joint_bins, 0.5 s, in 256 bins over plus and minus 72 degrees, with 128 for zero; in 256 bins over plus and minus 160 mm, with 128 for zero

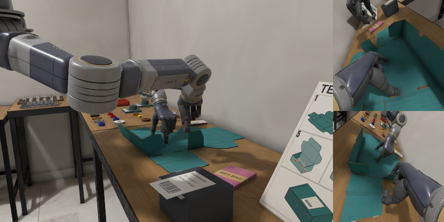R joints 48 74 -85 70 110 -61 -58, 566 -170 860, 5 13 -99, 34 93 14, 29, tips 16 16 107, 16 78 107, 7 43 74, -10 40 66, -22 39 60. L joints 16 60 -58 44 86 -78 -63, 559 51 773, -18 -4 -98, -14 99 -2, 67, tips 17 10 122, 15 -101 125, 6 -44 75, -10 -40 66, -21 -39 60. Torso joints 513. Base. Camera 188 -967 1095, 36 91 -20, 93 -37 -3

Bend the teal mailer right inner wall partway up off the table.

149 117 123 130 127 125 110 78 128 128 128 128 128 128 128 128 128 128 128 128 128 128 128 128 128 128 127 128 128 128 139 128 128 128 128 128 128 128 128 128 128 128 128 128 128 128 129 128 128 128
